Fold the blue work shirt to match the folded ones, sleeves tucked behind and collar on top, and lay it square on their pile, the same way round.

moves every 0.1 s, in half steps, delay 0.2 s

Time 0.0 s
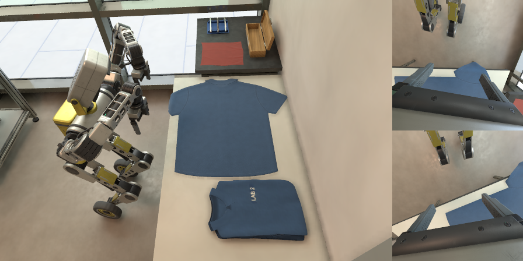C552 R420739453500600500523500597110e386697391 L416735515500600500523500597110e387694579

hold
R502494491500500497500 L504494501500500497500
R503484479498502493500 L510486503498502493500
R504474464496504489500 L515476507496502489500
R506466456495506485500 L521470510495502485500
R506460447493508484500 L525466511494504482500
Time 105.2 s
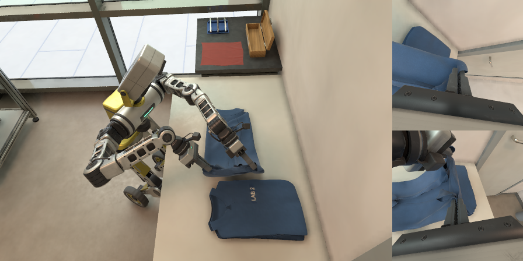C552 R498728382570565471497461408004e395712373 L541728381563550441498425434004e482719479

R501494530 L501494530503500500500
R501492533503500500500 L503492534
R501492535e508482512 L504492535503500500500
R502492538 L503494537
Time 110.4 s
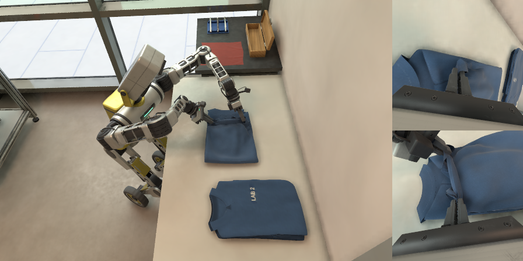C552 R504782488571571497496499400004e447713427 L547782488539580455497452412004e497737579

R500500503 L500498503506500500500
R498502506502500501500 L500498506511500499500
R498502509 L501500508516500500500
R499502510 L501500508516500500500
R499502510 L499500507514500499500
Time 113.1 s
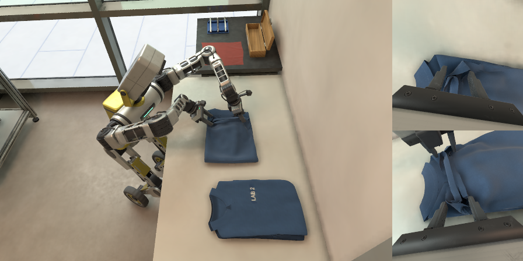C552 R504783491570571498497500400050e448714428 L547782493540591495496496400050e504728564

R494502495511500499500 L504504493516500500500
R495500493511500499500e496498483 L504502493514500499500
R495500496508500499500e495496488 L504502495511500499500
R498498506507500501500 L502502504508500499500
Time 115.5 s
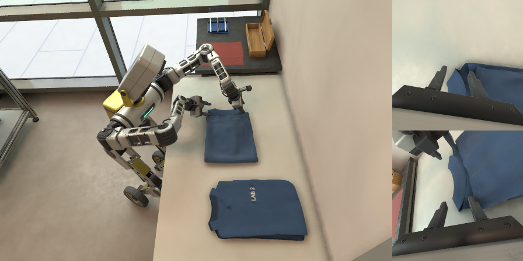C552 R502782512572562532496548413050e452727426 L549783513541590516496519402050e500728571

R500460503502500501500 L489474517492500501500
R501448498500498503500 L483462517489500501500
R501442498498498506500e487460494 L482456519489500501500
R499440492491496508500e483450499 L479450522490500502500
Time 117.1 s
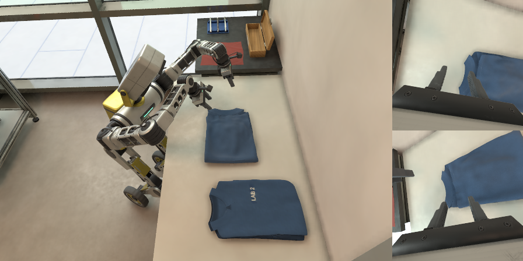C552 R502746487549586517497521402050e441708414 L534748529534594499496500400050e488731587

hold
R500500500
R500500500498502499500 B500500501
B500500502
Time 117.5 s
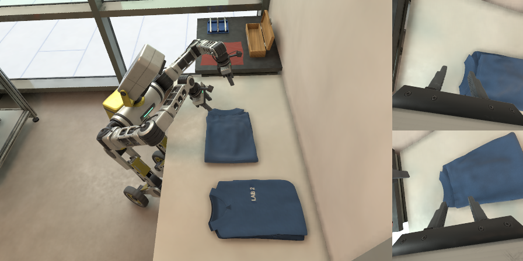C552 R502745485548586516497520402050e441708414 L533747529534594498496499400050e488731587

R498500499 L500500497 B500500503
R501500496 L502500494 B500500504
R500500494 L502500494 B500500506
R500500494502502501500 L501500493500502500500 B500500507
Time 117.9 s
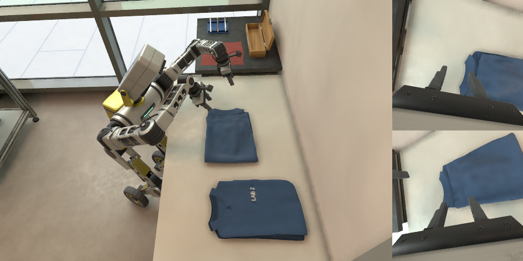C552 R502745486549586515497519402050e441708414 L533747530534594498496500400050e487731588

R499500492 L503500490 B500500508
R501500490500504500500 L504500485500504500500 B500500509
R499500489 L504500485 B500500511
R499500486500504500500 L504500483500504500500e502486494 B500500512
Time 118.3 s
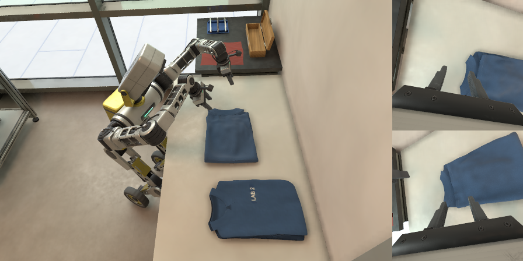C552 R502745486548586517498520402050e442708414 L533747531534594499498500400050e486730588

R500500484500504500500 L506500481500504500500 B500500513
R499500483500504500500 L507500480500504500500 B500500514
R499500483500506500500 L507502477500506500500 B500500515
R500500479500506500500 L506500474500506500500 B500500516
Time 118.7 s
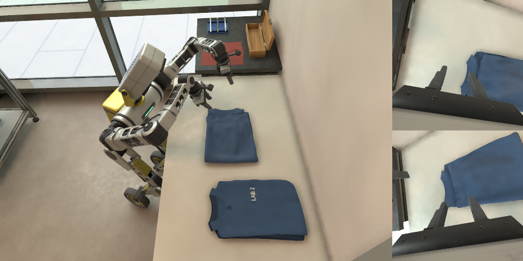C552 R502745487548586517499520402050e444708414 L533747532534594499498500400050e484727590

R500500479500506500500 L509498471500506500500 B500500516
R498500477500506500500 L510500469500506500500 B500500517
R499500476500506500500 L509500468500506500500 B500500519
R499500476500508500500 L509500468498508499500 B500500520
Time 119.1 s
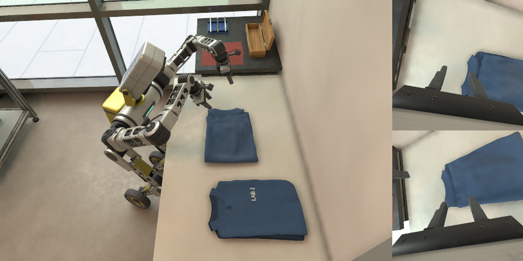C552 R502745488548586517499520402050e447707413 L533747533534594500499500400050e481724591

R498500475500508500500 L510500467498508499500 B500500520
R498500472500508500500 L510500464500508500500 B500500521
R499500470500508500500 L511498462500508500500 B500500522
R499500470500508500500 L511500462500508500500 B500500522
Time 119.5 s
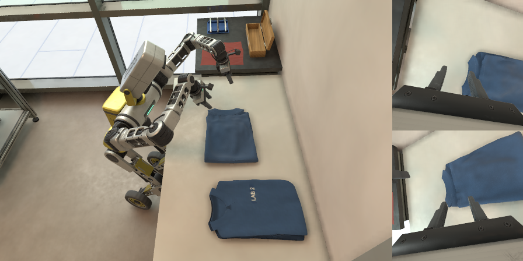C552 R502745489548586518499520402050e450707412 L532747534534594499499500400050e479722591

R497500469500508500500 L511500459500508500500 B500500522
R499500467499510502500 L512500458500510500500 B500500523
R499500467499510502500 L512500458500510500500e515482473 B500500524
R499500467500508500500 L512500458498508499500 B500500524
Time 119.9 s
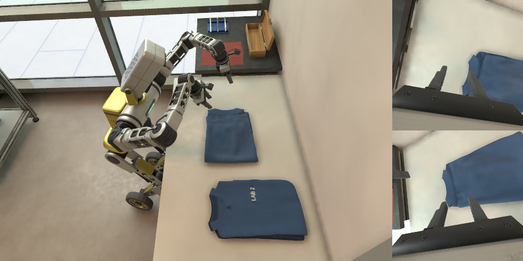C552 R502745489548586518500520402050e453707411 L532747534534594500500500400050e476719591

R499500465500508500500 L513498456498508499500 B500500524
R499500465500510500500 L515500455500510500500 B500500524
R497502466500510500500 L515502455500510500500 B500500524
R497500466500510500500 L512500455500510500500 B500500525
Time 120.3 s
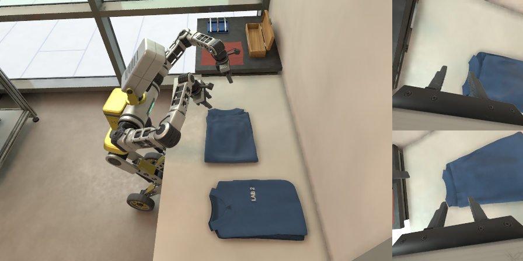C552 R502745489548586518500520402050e457707410 L532747534534594500500500400050e472715591

R500500466500510500500 L512500455500510500500 B500500525
R500500466500510500500 L515500455500510500500 B500500524
R499500465500510500500 L515500455500510500500 B500500524
R497500463500510500500 L513500454498510499500 B500500524
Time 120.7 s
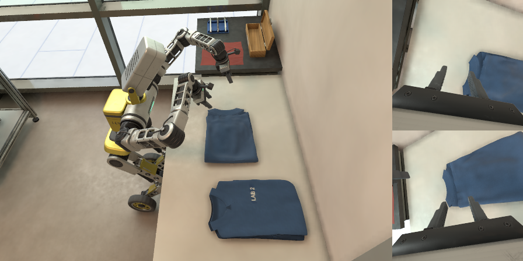C552 R502745489548586518500520402050e461707409 L532747535534594500500500400050e470713590

R499500465499510502500 L513500454498510499500 B500500524
R500500466499510502500e487494478 L513500456500510500500 B500500524
R497500466500510500500 L513500456500510500500 B500500523
R497500466500510500500 L512500455500510500500 B500500522
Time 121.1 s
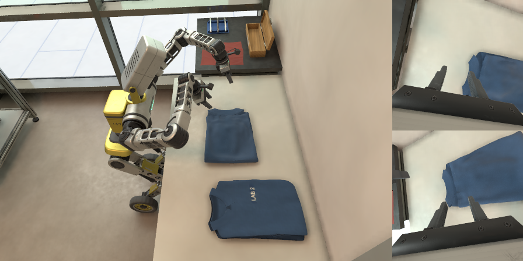C552 R502745489548586518500520402050e465707409 L532747534534594499500499400050e468712588

R500500466500508500500 L512500455500510500500 B500500522
R499500467500508500500 L512500458500508500500e515490470 B500500522
R497500469498510499500 L512500461500508500500 B500500521
R497500469498510499500 L512498461500508500500 B500500520
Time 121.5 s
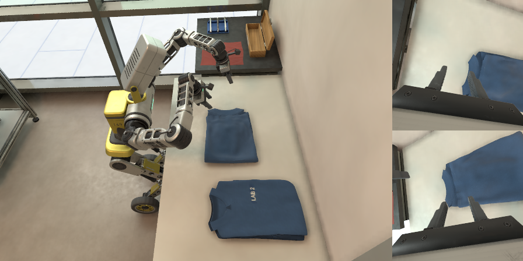C552 R502745489548586518500520402050e468707408 L532747534534594499499500400050e466711586

R499500470500508500500 L512500461500508500500 B500500519
R499500470500508500500 L512500461498508499500 B500500519
R501500472500508500500 L510500464498508499500 B500500518
R498500475499506502500 L510500467500508500500 B500500517
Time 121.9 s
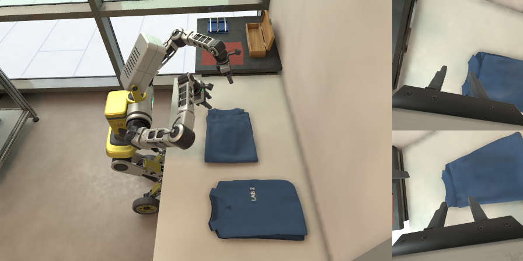C552 R502745488548586517499520402050e471707408 L532747533534594500499500400050e463709583

R498500475499506502500 L510500467500508500500 B500500516
R499500476500508500500 L510500467500508500500 B500500515
R499500476500508500500 L509500468500506500500 B500500514
R498500477500506500500 L509500471500506500500 B500500512
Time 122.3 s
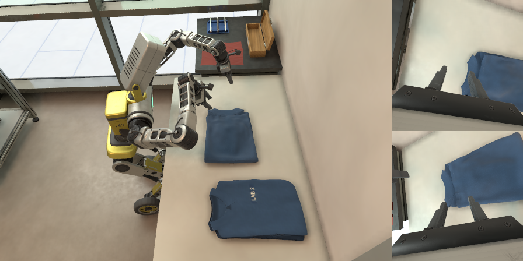C552 R502745488548586517499520402050e474708407 L532747533534594499498499400050e462709582

R498500480500506500500 L508500475501506498500 B500500511
R500500482500504500500 L507500477501504498500 B500500510
R499500483500504500500 L505500478500504500500 B500500510
R499500486500504500500 L506500481500504500500 B500500508
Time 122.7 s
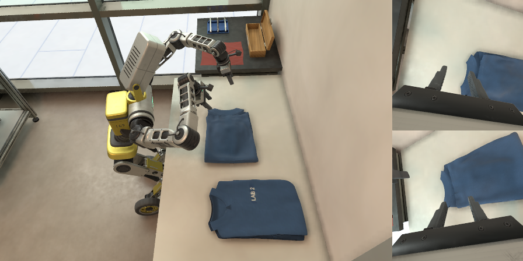C552 R502745487548586516498520402050e476709407 L533747532534594499498500400050e461709579

R499500489500504500500 L506500484500504500500 B500500507
R499500489500504500500 L503500484500504500500 B500500506
R499500489 L503500487 B500500504
R499500492500502500500 L503500490498502499500 B500500503
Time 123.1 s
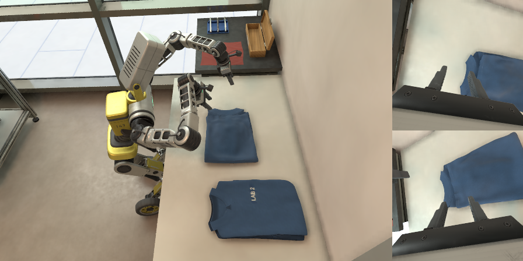C552 R502745486549586516497520402050e477709406 L533747531534594499497500400050e461710577

R501500493500502500500 L503500490
R500500494 L501500493500502500500
R500500494500502500500 L502500494
L501500496
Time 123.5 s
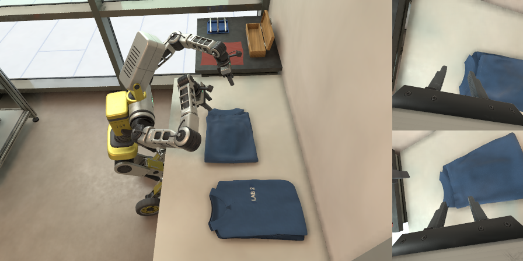C552 R502745485549586516497520402050e477710406 L533747530534594498497499400050e461710576

hold
hold
R513500498499500502500 L490500502
R526502494496500505504 L479500506500500500504
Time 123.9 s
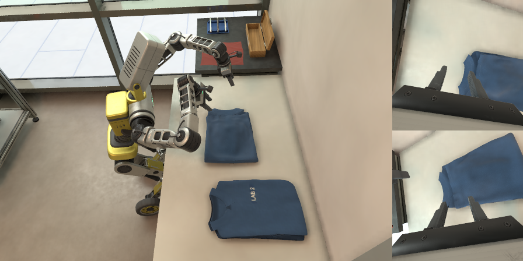C552 R502745485549586515496520402050e477710405 L534747529534594498496500400050e461710576

R537504490495498506500 L471502507
R545502491494498508506 L466502506500500503503
R550504490492500509500 L461502506
R555506491492500509504 L458506509500500503504
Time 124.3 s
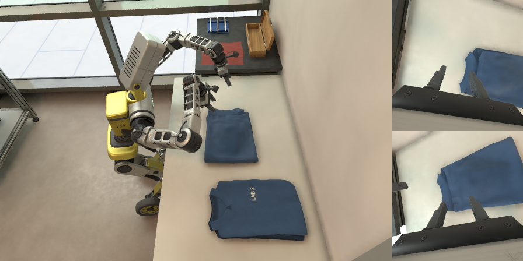C552 R508746483546588513496517402057e478711405 L529747530534594498496500400057e459709579

R558508494492498509500 L455508509500500503500
R559510495491498511504 L455510506500500503504
R558512497490498512500 L458512503500500503500
R555514500490498512505 L462514502500498506505
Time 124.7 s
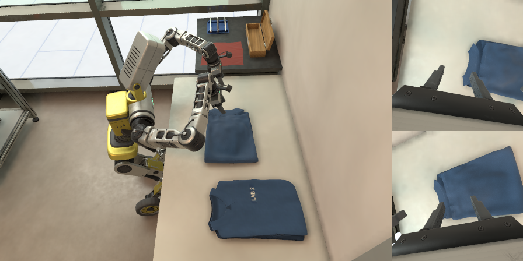C552 R520747482538592508496511401065e481713409 L519748531533595499496500400065e455709585

R550516503490498512500 L469514500
R544516506490500512505 L475516495500500503506
R541520517491500508500 L482520484499500502500
R539524528495500503506 L485524471497500503505
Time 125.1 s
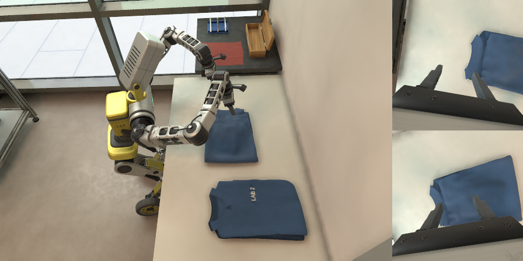C552 R532751482528596501497502400075e485715417 L511751532530595499497500400076e452709589

R539530541497500503500 L484530457496500502500
R539536549497500503505 L482532448497500500505
R537538555 L483534443497500500500
R533540554497500500505 L484536442497500500505
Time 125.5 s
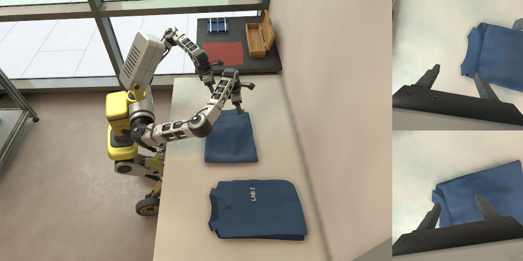C552 R541756489524597497497498400086e489717429 L508757524529596497497498400086e454710588

R527540549496500502500 L485538450497502500500e518500473
R519538542 L488536461497502500500
R511536530500500500500 L492532472497500500500
R506534521500500500500 L496534480
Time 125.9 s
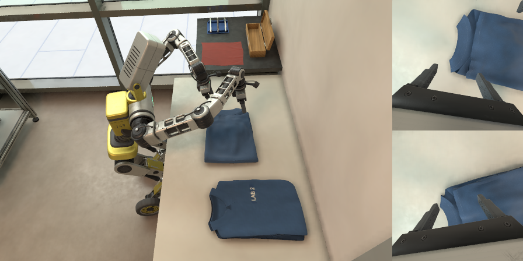C552 R547765500522597494497495400091e492722445 L504765513529596495496496400091e458710582

R504530517 L499532486
R502530513 L499528492
R501526511 L500526494
R498524509 L500524494
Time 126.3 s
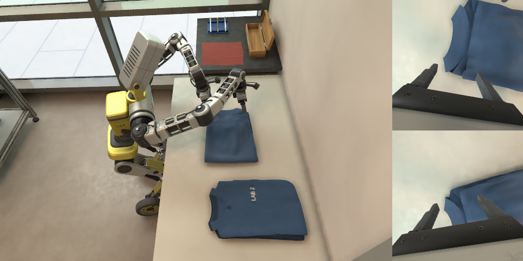C552 R549773505522597494497495400091e492726451 L503772509529596495497495400091e461712579

R498520506 L501520498
R499514502 L501516498
R500508500
hold
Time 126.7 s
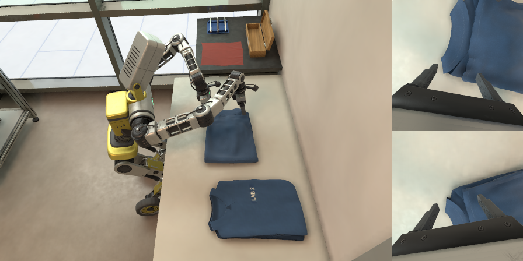C552 R548778506522597494497495400091e493728452 L504777508529596495497495400091e463714578

R500500500
hold
L500500500
R500506500 L500506500
R500512500500500500503 L499512502498500499503
R500520500 L499520502
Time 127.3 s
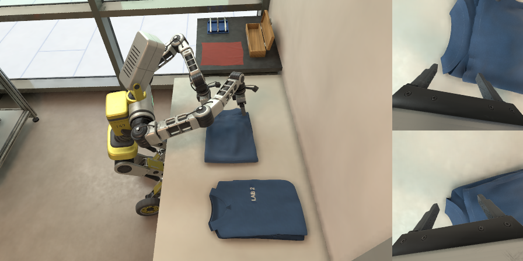C552 R549778506522597494497495400091e493729452 L504778508529596495497495400091e463715578

R497522500 L499522502
R498524499 L498524499
R500522500 L498524499500500500503
R500520500 L497520500
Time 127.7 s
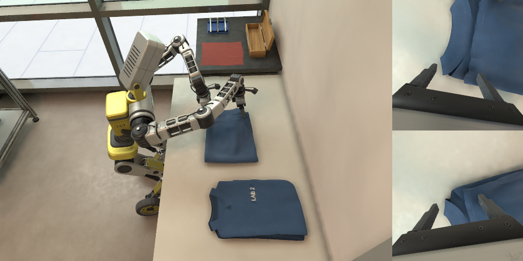C552 R548783506522597494496495400094e494731451 L503782508530595494497495400094e463716578

R500516500500500500503 L499514502
R500508500 L500508500
hold
hold
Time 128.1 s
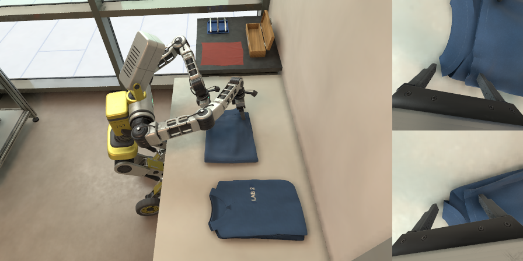C552 R548786506522597494496495400096e494733451 L503786508530595494497495400097e464718578

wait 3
R500502500 L500502500
L500506500
R500504500 L500508500
R500504500 L500508500
R500504500 L500508500
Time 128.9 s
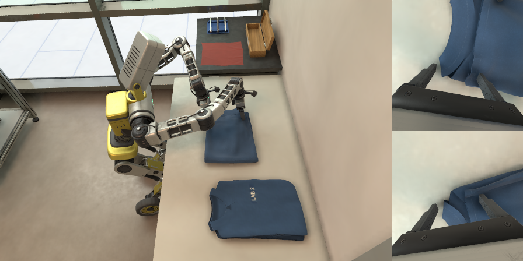C552 R548787506522597494496495400097e494733451 L503787508530595494497495400097e465719578

R498504499 L500508500
L500508500
R500504500 L500510500
R501504498 L498508499
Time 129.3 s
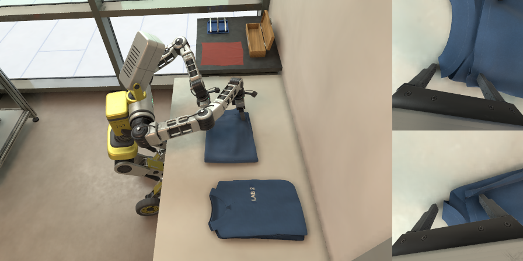C552 R548787506522597494496495400097e494733451 L503788508530595494497494400097e465719578

R501504496 L498508496
R501504493500500500493 L500508494503500500493
R499502492 L499506492
R499502492502500501491 L498506493502500501492
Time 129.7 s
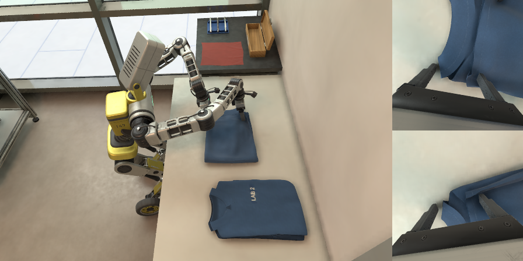C552 R548788506522597494497495400097e494733450 L503788507530595493497494400097e465720578

R501502493 L500508494
R501504493500500500490 L500508494502500501491
R501504493500500500490 L499508492
R501506493500500500494 L500508494504500501494
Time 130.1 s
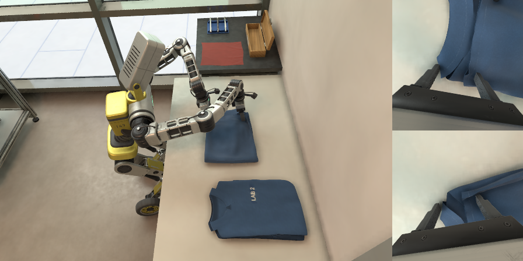C552 R548788504522597495497495400083e494733448 L503788506530595493497493400083e465720577

R501506493 L500508494
R501506493500500500493 L500510494504500501493
R501506493 L498510493
R501508493502500501493 L500508494502500501493
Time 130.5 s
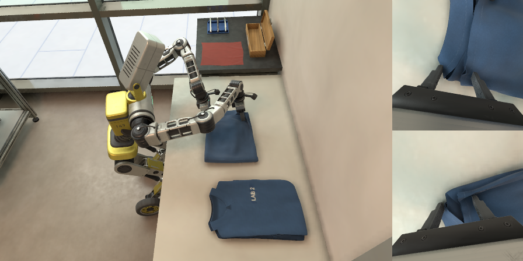C552 R548788503522597494497495400067e495733447 L503788504530595493497494400068e466720575

R502508491 L500508494
R501508493502500501493 L500510494503500503493
R501508490 L499510492
R501508493500500500493 L500510494503500500492
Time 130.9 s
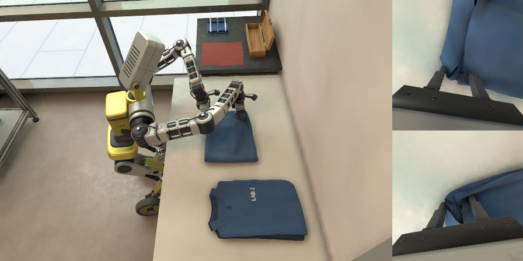C552 R548788501522597494496495400054e495733445 L503788503530595493497493400054e467720574

R502508491 L500510494
R501510493500500500493 L498510496503500503493
R502508491 L498512493
R502508491502500501493 L498512493502502501492
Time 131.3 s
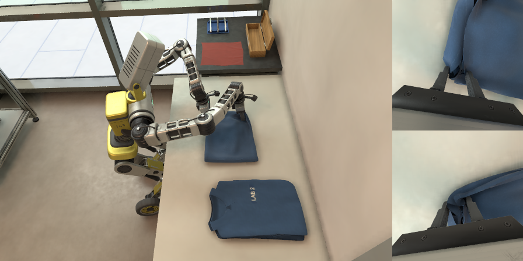C552 R548788500522597494496495400040e495733443 L503788501531595493497494400040e467719572

R502510491 L498510493502502501500
R504510493500500500493 L498510493503500503492
R502508491 L498512493
R502510491500500500491 L498512493500500503490
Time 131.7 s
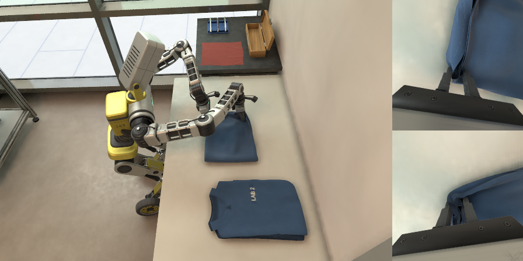C552 R547788498522597494496495400026e495733442 L503788500531595493497494400027e468719571

R502510491 L498510493500502503490
R505510491502500501495 L499512492500502503492
R503510490 L498512490
R505510491500500500495 L498512493503500503494
